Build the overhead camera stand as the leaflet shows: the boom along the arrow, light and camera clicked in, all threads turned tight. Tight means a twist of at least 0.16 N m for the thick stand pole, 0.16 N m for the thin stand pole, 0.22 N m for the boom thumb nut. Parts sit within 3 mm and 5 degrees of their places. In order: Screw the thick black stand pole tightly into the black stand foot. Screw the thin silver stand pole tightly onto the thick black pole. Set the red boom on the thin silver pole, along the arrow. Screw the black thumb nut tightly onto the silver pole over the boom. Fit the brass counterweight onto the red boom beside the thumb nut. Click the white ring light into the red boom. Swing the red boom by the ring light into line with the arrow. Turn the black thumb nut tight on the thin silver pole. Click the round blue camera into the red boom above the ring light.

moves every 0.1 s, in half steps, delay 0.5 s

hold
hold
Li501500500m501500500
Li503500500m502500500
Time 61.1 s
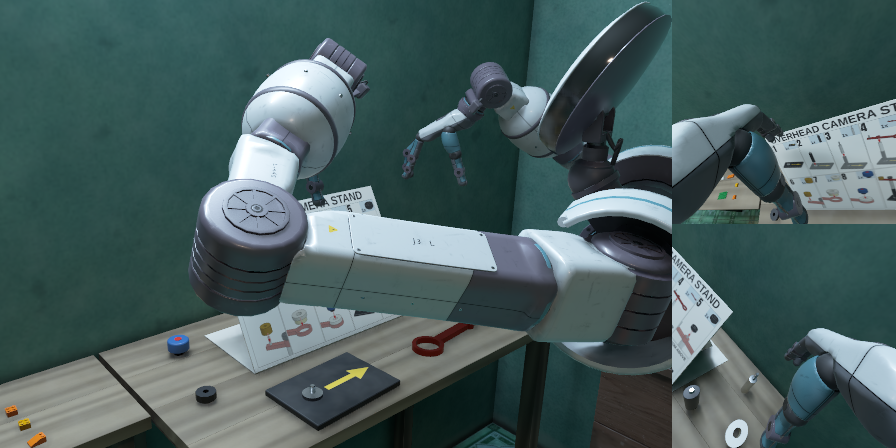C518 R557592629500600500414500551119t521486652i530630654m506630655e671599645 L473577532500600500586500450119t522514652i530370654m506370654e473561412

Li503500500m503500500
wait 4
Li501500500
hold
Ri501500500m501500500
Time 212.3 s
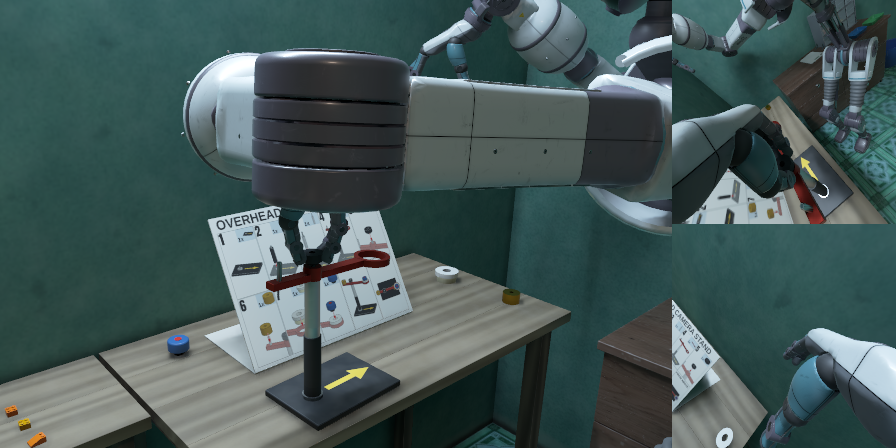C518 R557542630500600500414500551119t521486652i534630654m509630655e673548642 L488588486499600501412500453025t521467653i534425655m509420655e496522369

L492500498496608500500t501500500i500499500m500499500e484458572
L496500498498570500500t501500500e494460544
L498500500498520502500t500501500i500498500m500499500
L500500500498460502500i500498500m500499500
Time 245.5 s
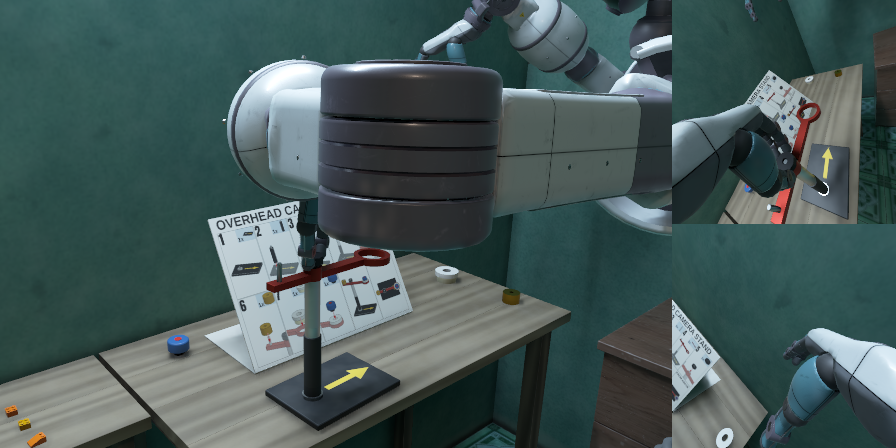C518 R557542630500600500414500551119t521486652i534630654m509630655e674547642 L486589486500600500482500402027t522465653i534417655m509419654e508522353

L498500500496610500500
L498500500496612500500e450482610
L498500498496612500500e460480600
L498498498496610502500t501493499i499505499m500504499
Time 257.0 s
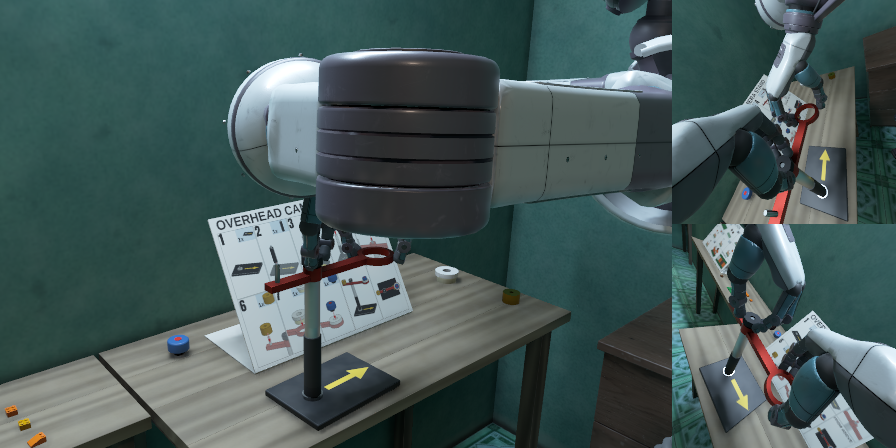C518 R514597510500600500404500528058t522516654i534595655m509593655e570546614 L488589486500600501483500401025t521467653i534426654m509420655e509521353

R496498504500494500500
R496498504i500493499
hold
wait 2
R494498504
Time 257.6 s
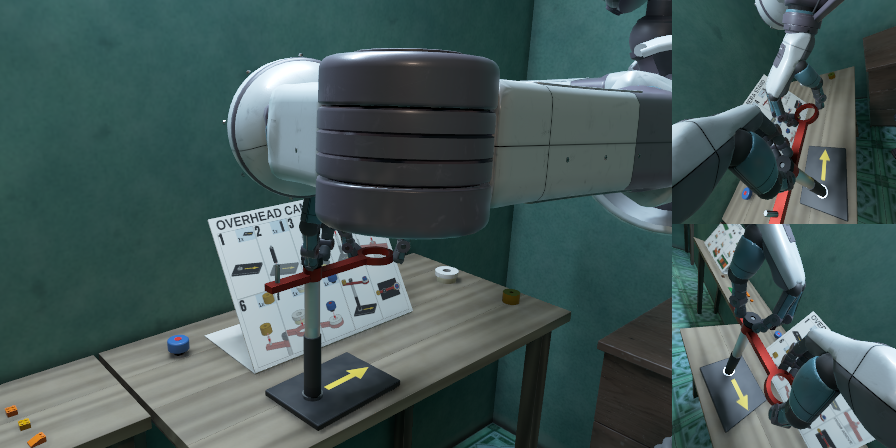C518 R514597510500600500403500526056t522517653i533594655m509593655e570546614 L488589486500600501483501401025t521467653i534426654m509420655e509521353

R490498510
hold
hold
Rt503512499
hold
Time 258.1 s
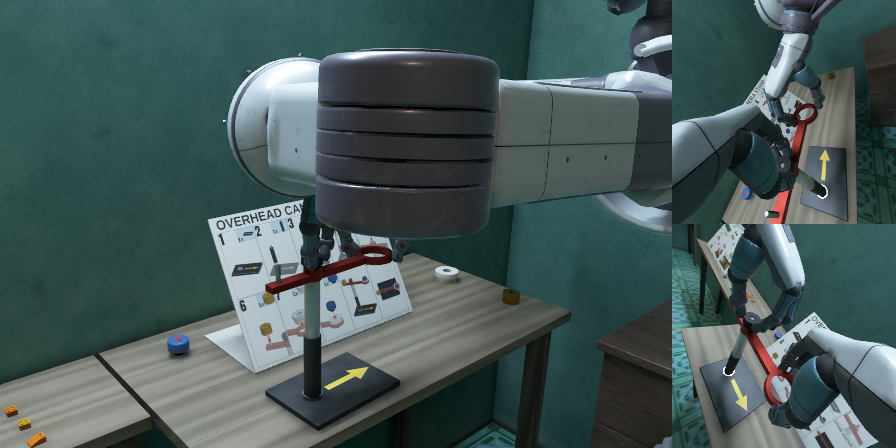C518 R514597511500600500403500525055t522517653i534594655m509593655e571546615 L488589486500600501483501402025t521467652i534426654m509420655e509521353

L500500498500506500500t500485496i499508497m499512495
R498500500 L500500496498528500500t501477493i498511496m499516493
L498500496498554500500t501475493i498512496
L498500496498574500500t501474493i498514496m499518493e460488550
L498500496500584498500
L496500496500592498500t501474492e446482576
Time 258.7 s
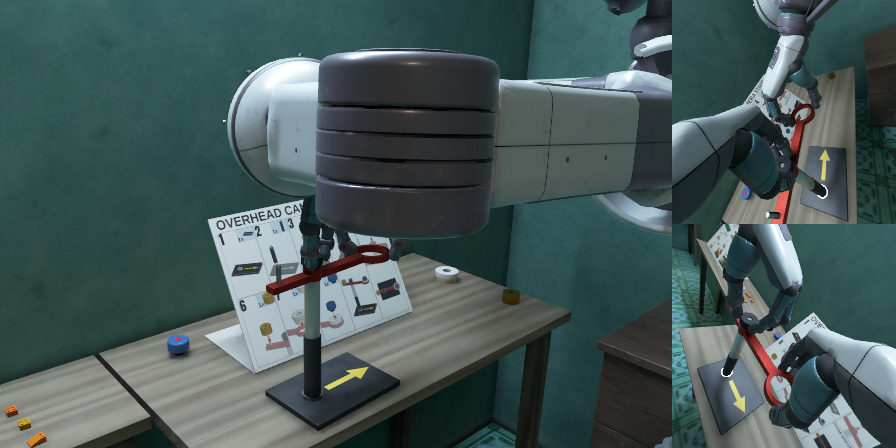C518 R512597512500600500403500525055t521517653i535594655m509593655e572546616 L488589486500600501483501402025t521467652i534426654m509419655e509521353

L496500496498600498500
Rt504512499i498494499 L496500496498604500500e444480596
L494500496498604498500
L494500496498604498500e454482598
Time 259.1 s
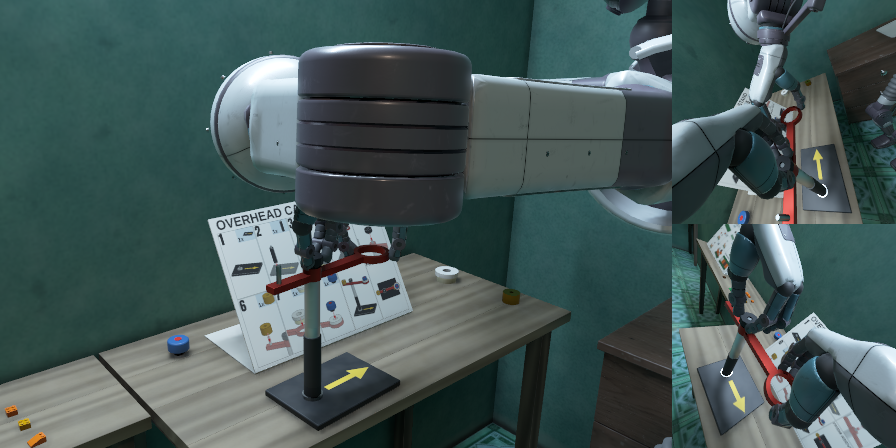C518 R512597512500600500403500525055t521517653i535593655m509593655e572546616 L488589486499600500453500412023t521466653i534426654m509420655e504520359

L494500496498598500500
L494500498498566500500t495476492
hold
Lt490477492m501516493
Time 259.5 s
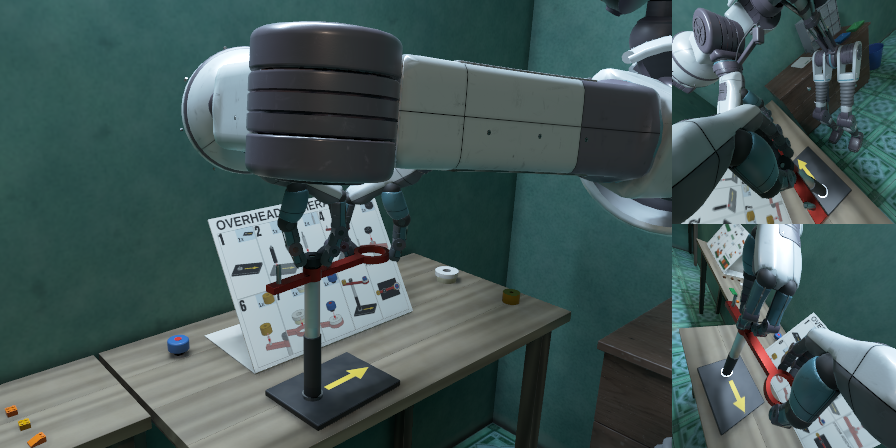C518 R512597512500600500403500525055t521517653i534593655m509592655e572546616 L488589486499600501408500461022t523466653i535427655m508421655e493517375

hold
Rt502509499i499496500m500496499 Lt494483495i497509496m501512495
Rt501503500i500499500m500499500 Lt497494499i499503499m500504499
R498498500t500499500i500501500m500501500 Lt500501500i501500500m499500500
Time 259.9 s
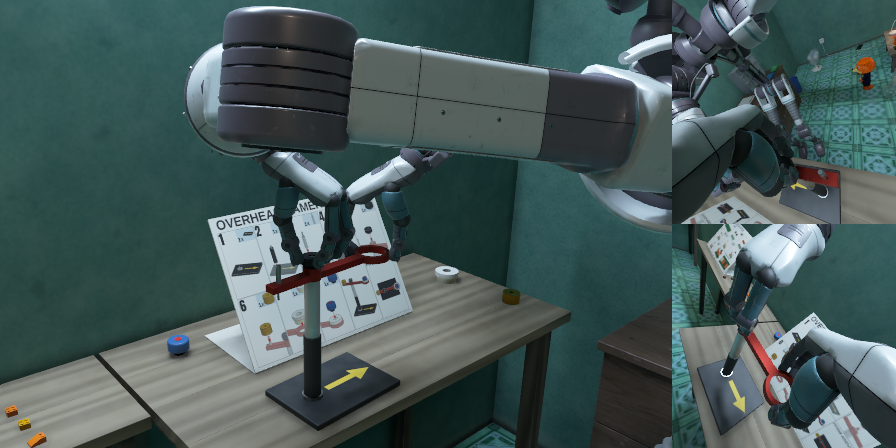C518 R512597512500600500403500524055t522517653i534593654m509592655e572546616 L487589485500600501402500521019t529464652i535428655m507422654e486515390

Li501500500m500499500
Ri500501500m500501500 L498500498i500499500
Rt500499500i500501500m500501500 Lt499501500m501500500
Rt500498500i500503500m500503500 Lt499503500i499497500m500498500
Rt500494500i500508500m500509500 L498500500500502500500t497508500i500491499m501494499
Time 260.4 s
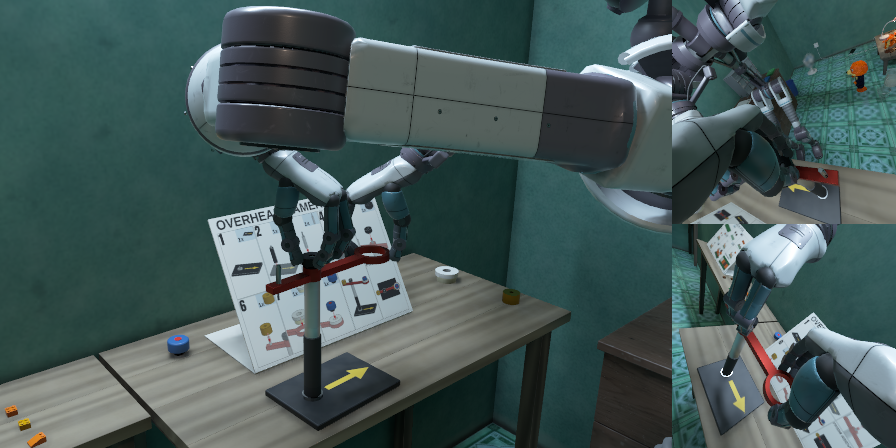C518 R512597512500600500403500525056t522516653i533594655m509592655e572546616 L487589485500600500403500523020t530464652i534427655m507422655e486515391

Rt500492500i500510500m500513500 Lt494511501i499484500m502490499
Rt500494500i500509500 Lt494509501i499486500m502489499
Rt500499500 Lt495505500m501495500
Rt500502500 Lt497501500
Lt498499500m500502500
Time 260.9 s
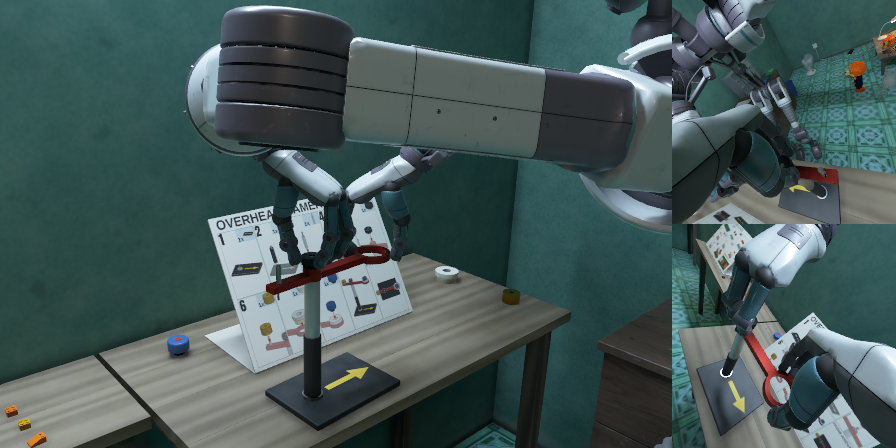C518 R512597512500600500403500525061t522513653i534596655m509594655e572546616 L487589485500600500403500523024t530466652i535425655m507418655e486515391

hold
hold
hold
L500498500
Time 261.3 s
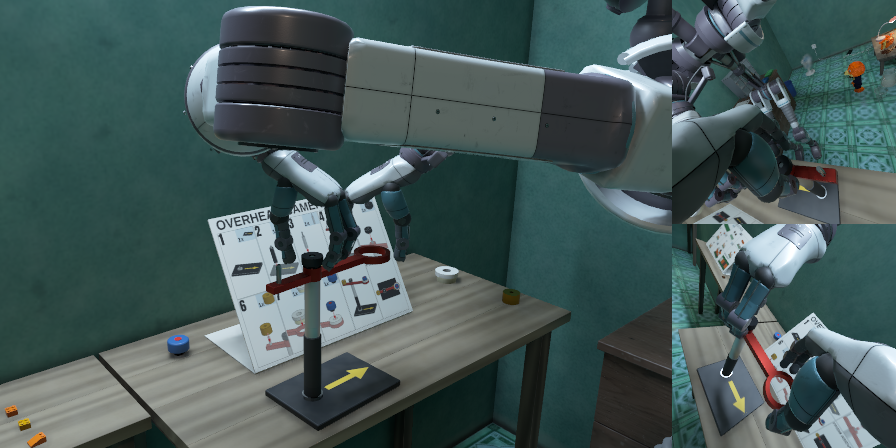C518 R512597512500600500403500525079t522507654i534607655m509607655e572546616 L487589485500600500403500524048t523477653i534409655m509407654e486515391

hold
R500494500t500501500i500498500m500498500 L500494500t500502500i500498500m501498500
R500474500t500504500i500495500m500495500 L500476500t500505500i500495500m501494500e502486500
R504452502500502500500 L498454496500496500500t500506500i500494500m500493500e508474490
R522440518500520500500t500504500i500495500m500495500 L494430482500480500500t500505500
R542442538500540500500t500504500i500496500e506418508 L486418464500460500500
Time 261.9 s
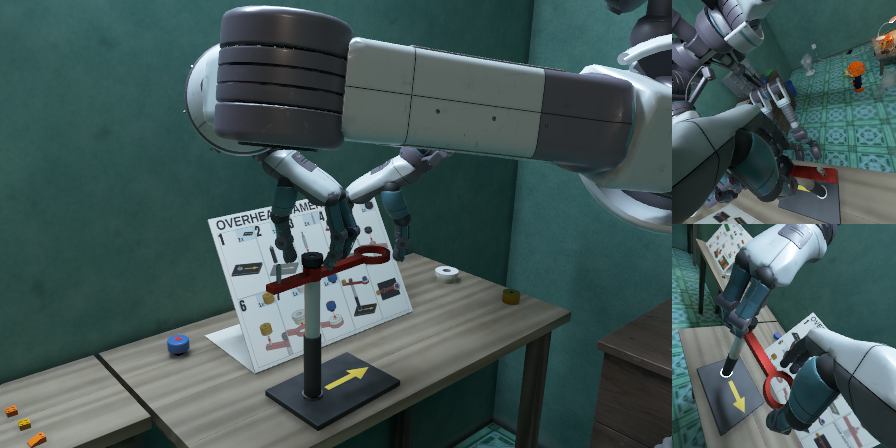C518 R512597512500600500403500525078t522509653i534607655m509607655e572546616 L487589485500600500403500524047t522476653i534409655m509409654e486515392

R564474556502558500500e508394506 L476432436500442500500
R574496568502570500500t499500500i500499500e514382506 L466446418500430500500
R578518572502578498500t500503500i500498500m500497499e512384498 L462462412500424500500
R576524572502580498500t499500500i500499500m500499500e508378484 L462470414500424500500
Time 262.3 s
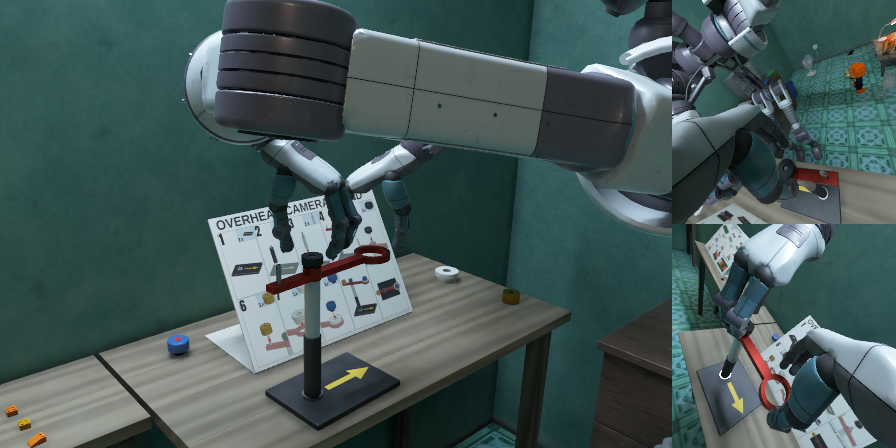C518 R513591513500600500404500527070t522512654i534602655m509602655e572543616 L486583485500600500402500522057t521480653i534403655m509403654e486513391

R572526570502582498500t500501500m500499500e506372474 L464478418500424500500
R568528566502582496500t500501500i500501500m500501500 L466482418500424500500
R566528564502582496500 L466486418500426500500
R566534564502582496500 L466492420500426502500
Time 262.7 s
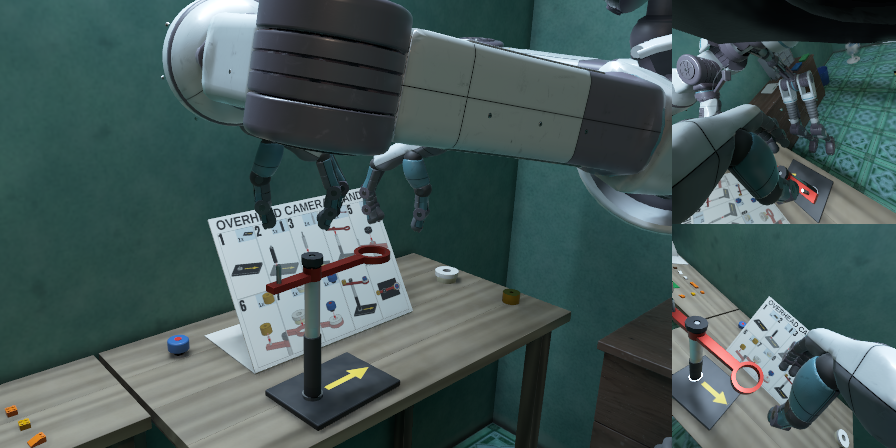C518 R526586524499600499423500564065t522515654i534599655m509600655e574525618 L481569471500600500402500480060t521482653i534402655m509402654e495512373

R562532562502582498500 L464494422500424502500
R562534560502582498500 L464496420500424502500
R562534556502580498500e530434504 L464500414500424500500
R562536556502580498500e530358478 L464508410500426502500e582564452
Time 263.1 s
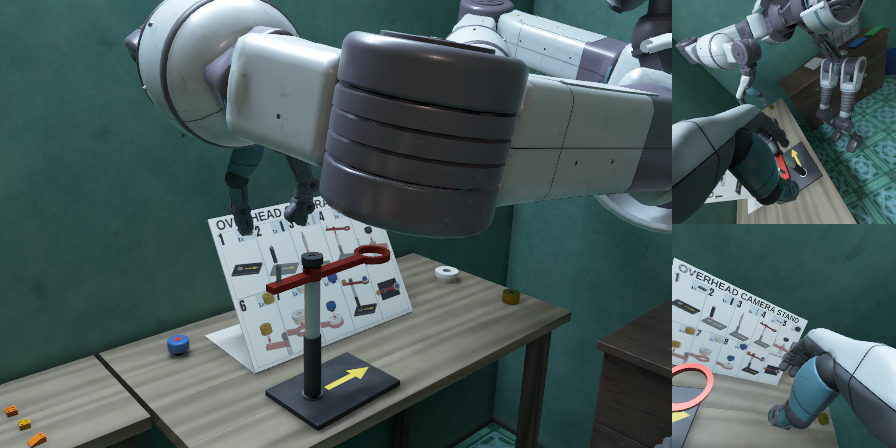C518 R540591537499600499469501595062t521516654i534599655m509599654e577504616 L474565454500600500427500432060t521482653i534402655m509402654e511519351

R560530556502584498500e544402498 L462520406500428502500e578562458
R562534554500584496500e562498538 L464536410500432502500e574558464
R558538558498582498500 L472540440500446502500e560542474
R558542562500580498500e594558566 L486540472498464502500e540526484
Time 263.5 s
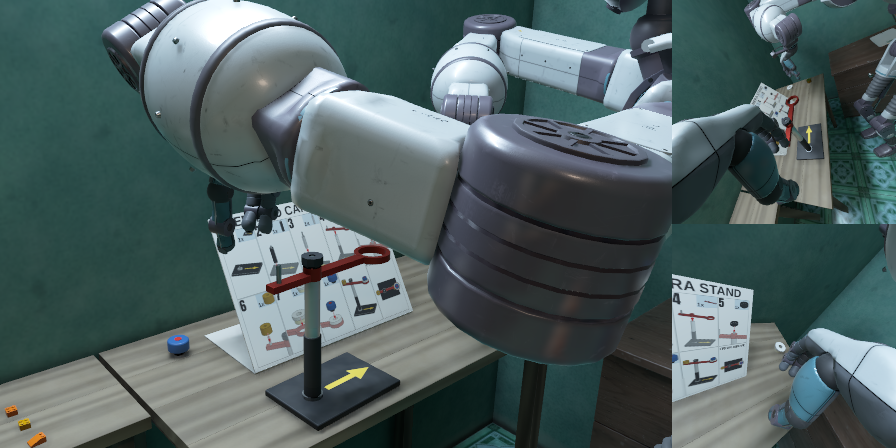C518 R553598550499600499526501597062t522516654i534599655m509599654e582514622 L466564437500600500473500404060t521482653i534402655m509401654e527530336

R562542560500580498500e606562564 L494526492498482502500e518514494
R562542558500580498500e620552560
R562544556500580500500e626544548 L500502498
R562548556500580500500e636544541
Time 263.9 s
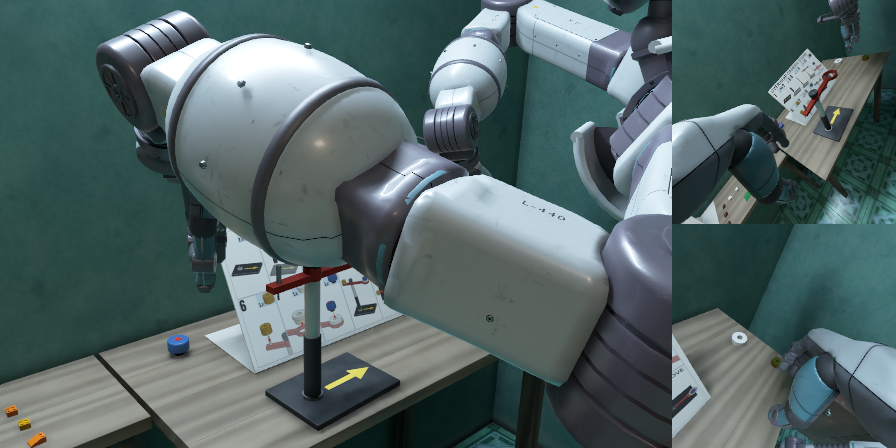C518 R565604560499600500573500568062t522517654i534599655m509599654e591499624 L459569418500600501523501403060t521482653i534402655m509401654e544542327

R562552558500578500500e642546533
R564554560500578500500e650548523
R564562560498576500500e658566513
R560566556498570500500e662582503
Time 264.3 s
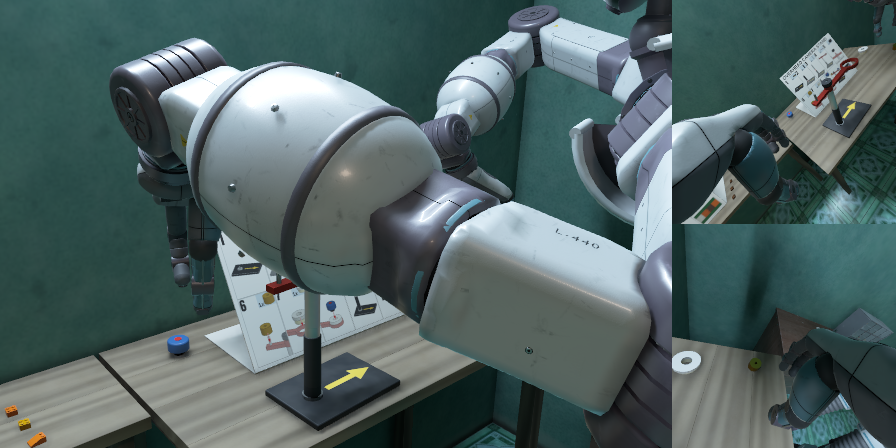C518 R577613573500600500599500517062t522517654i534599655m509599654e612510637 L458573416500600500534501406060t521482653i534402655m509401654e549546325

R548566544500558500500e624576494
R532560528502542500500e582556492
R512546512502522500500e538536496
R502536502500508500500
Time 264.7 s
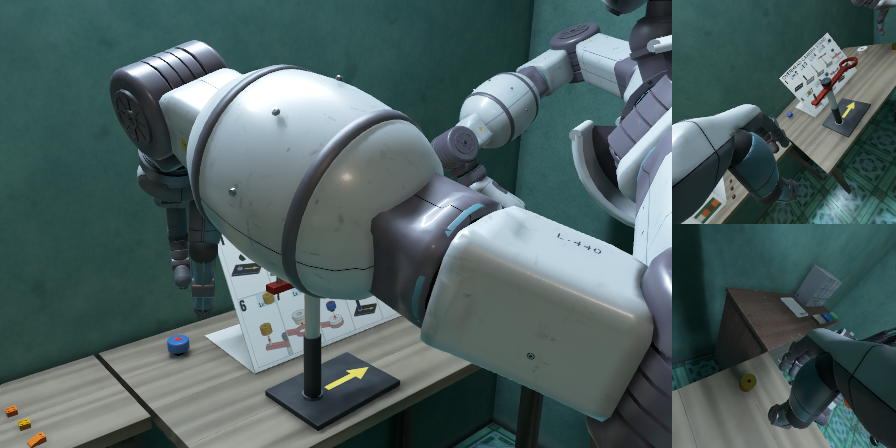C518 R590624584500600500592500461062t522517654i534599655m509599654e641519644 L458573416500600500534501406060t521482653i534402655m509401654e549547324

R498520500
R500514500
R500508500
hold
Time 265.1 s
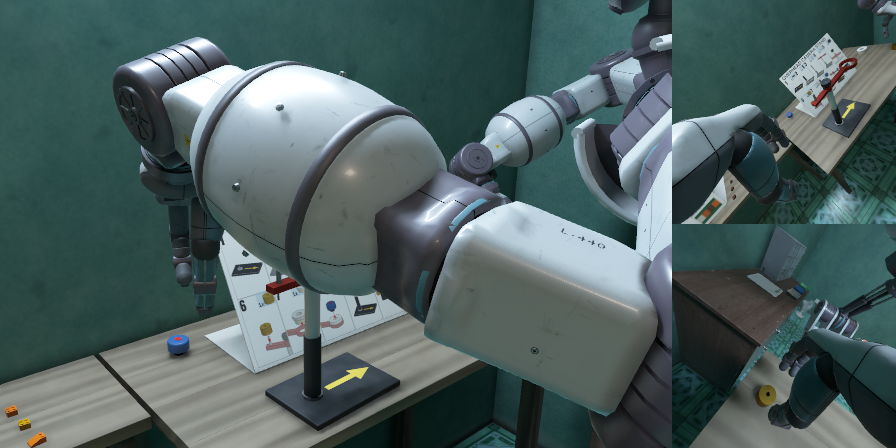C518 R599637593500600500571500430062t522517654i534599655m509599654e667534644 L458573416499600500534500406060t521482653i534402655m509401654e549546324

hold
hold
R502516500
R506532502
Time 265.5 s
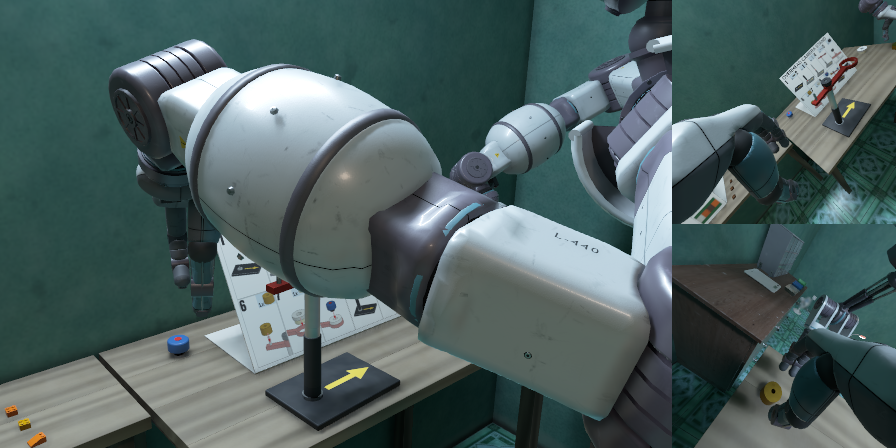C518 R599641593500600500570500429062t522517654i534599655m509599654e668537644 L458573416500600500534500406060t521482653i534402655m509401654e549547325

R506544502
R502542502
R500532500
R500520500
R500510500
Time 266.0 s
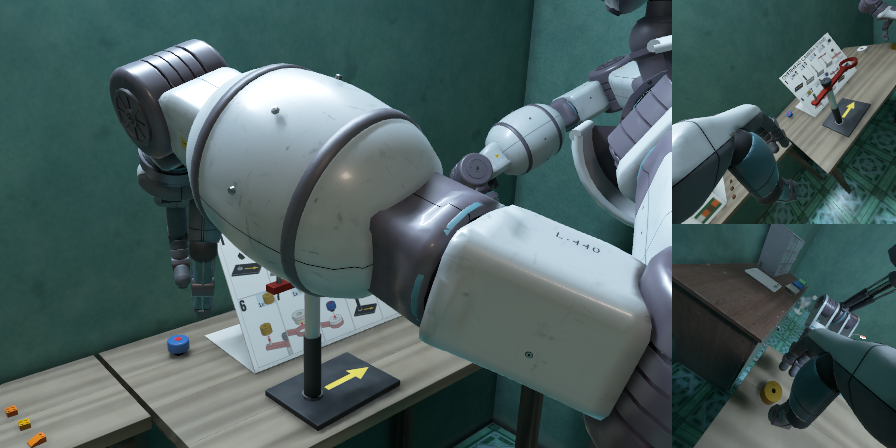C518 R599643593500600500570500429062t522517654i534599655m509599654e667537644 L458573416500600500534500406060t521482653i534402655m509401654e549547325

R500506500
hold
hold
hold
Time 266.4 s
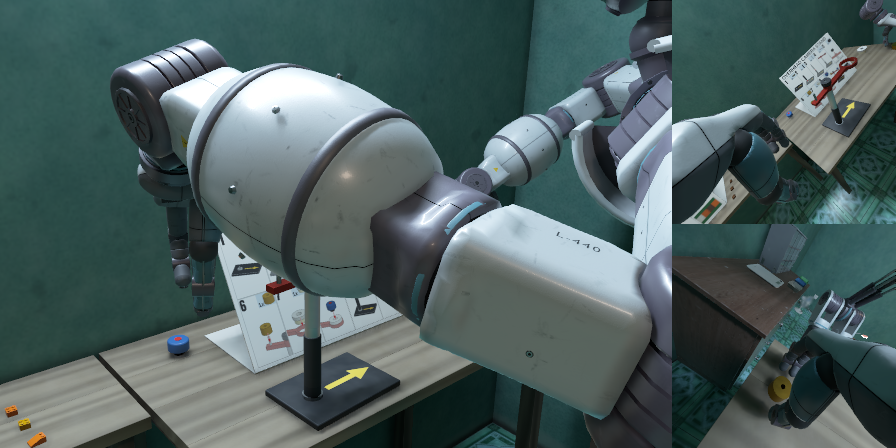C518 R600651593501600500570499429062t522517654i534599655m509599654e665540644 L458573416500600500534500406060t521482653i534402655m509401654e549547325

Rt500503500i500496500m500497500
Rt500505500i500495500m500495500
Ri500495500m500495500
Rt500505500i500495500m500495500
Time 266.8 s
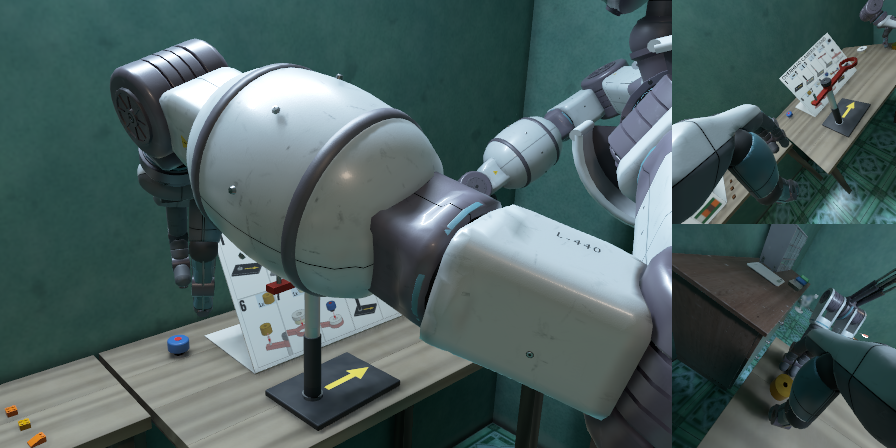C518 R600652593500600500570500429062t522517654i534599655m509599654e664541644 L458573416500600500534500406060t521482653i534402655m509401654e549547325

Rt500504500i500495500m500495500
Rt500504500i500495500m500495500
Rt500504500i500495500m500495500
Rt500505500i500495500m500495500
Rt499505500i500495500m500495500
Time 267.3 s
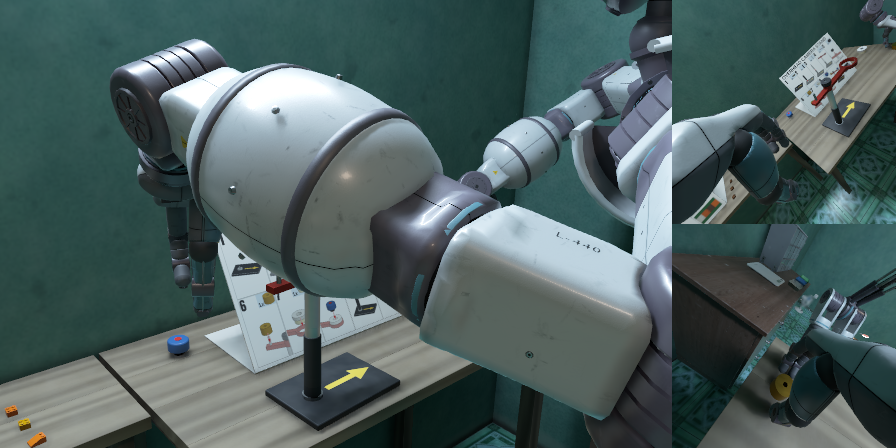C518 R600652593500600500570500429054t522520654i534595655m509595654e664541644 L458573416500600500534500406060t521482653i534402655m509401654e549547325

Rt499505500i500501500m500495500
Rt500505500i500502500m500495500
Rt500506500m500499500
Rt500505499i500496500m500498499
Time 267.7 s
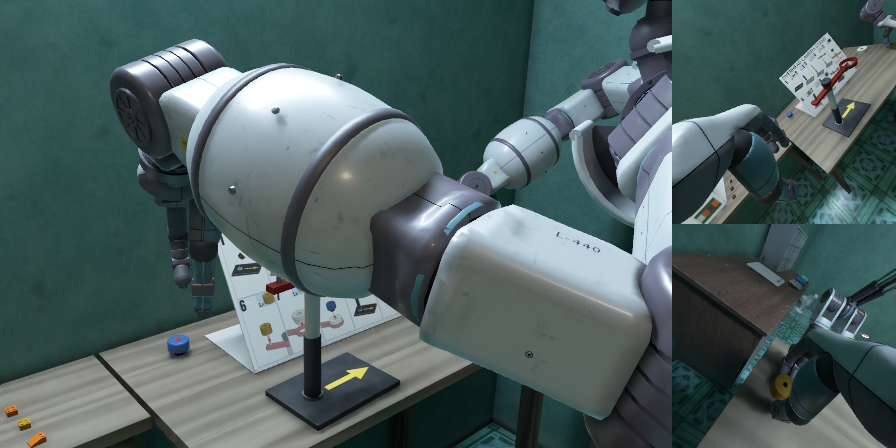C518 R600652593500600500570500429043t522525654i534588655m509589654e664541644 L458573416500600500534500406060t521482653i534402655m509401654e549547325

Rt501513496i499491498m500494497
Rt502521494i499488497m499489496
Rt501516496i499492498m499491497
R498486498t501514496
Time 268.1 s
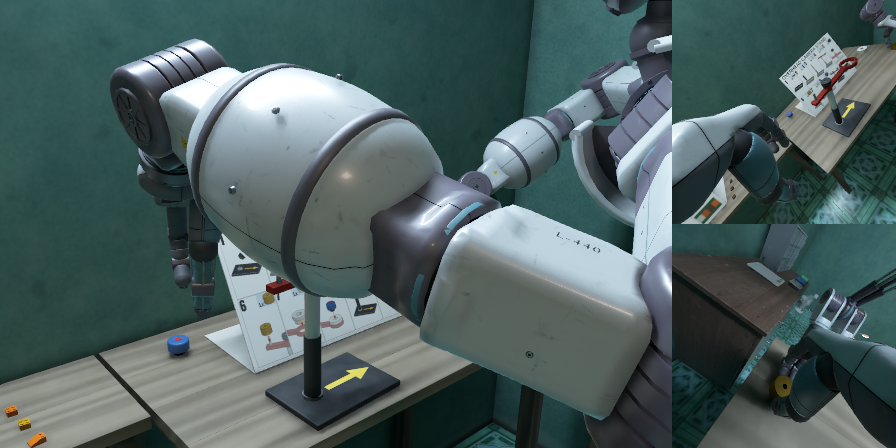C518 R600652593500600500570500429035t521530654i534587655m509584655e664541644 L458573416500600500534500406060t521482653i534402655m509401654e549547325

R496462494m500493498
R482438482500502500500
R464424464500506500500e480478502
R446420448500506500500t501517496i499492498m500492497e458474506
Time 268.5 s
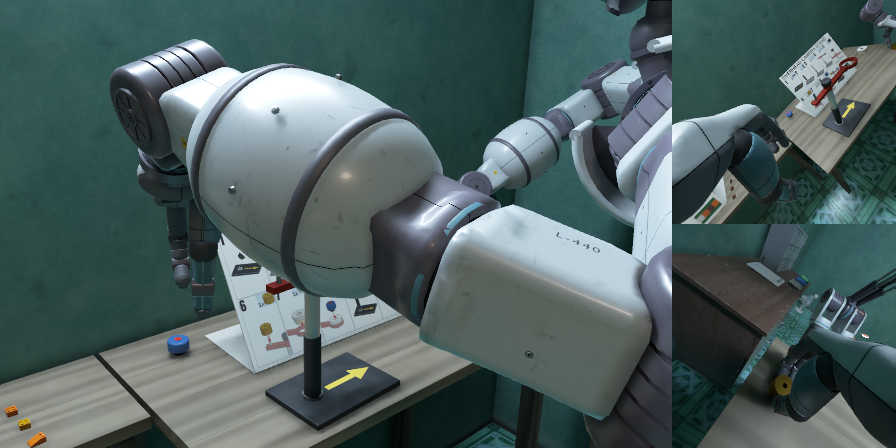C518 R600652593500600500570500429030t522533653i534584654m509583654e664541644 L458573416500600500534500406060t521482653i534402655m509401654e549547325

R436424440500508500500t501519495i499491498m500491497e442476506
R432430436500508500500t501521494i499489497m500490496e430478504
R432434436500508500500e424478502
R432434434498508500500t502522494i498488497m500489496e422476500
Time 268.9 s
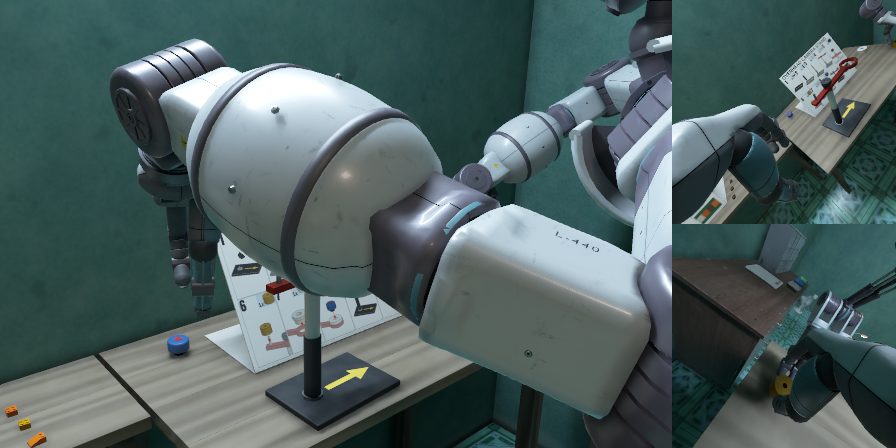C518 R599646592500600500570500429030t522533653i534584654m508582654e665539644 L458573416500600500534500406060t521482653i534402655m509401654e549547325

R432438434498508500500e418478496
R428438434498508502500e416474492
R428442432498510500500
R426442432498510500500
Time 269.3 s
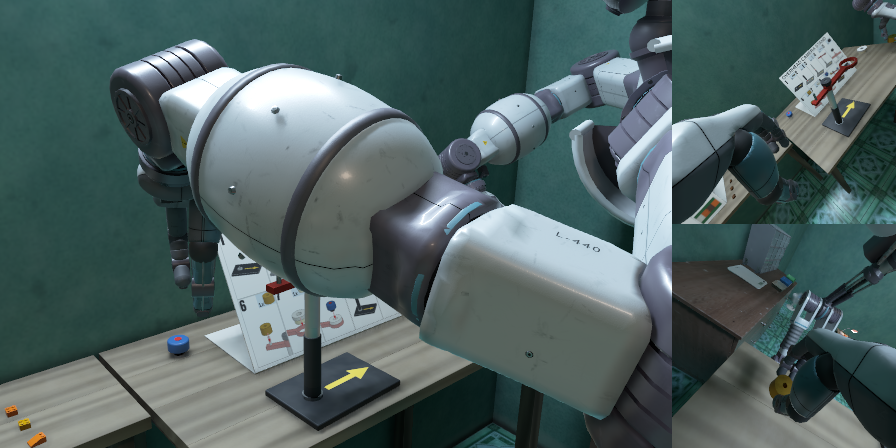C518 R586630580500600501566500425029t521533653i534584654m509582654e654534645 L458573416500600500534500406060t521482653i534402655m509401654e549547324

R426442430498510502500
R428444430500510502500e412472476
R428446430500510502500e412468472
R426446430498510502500e416470470
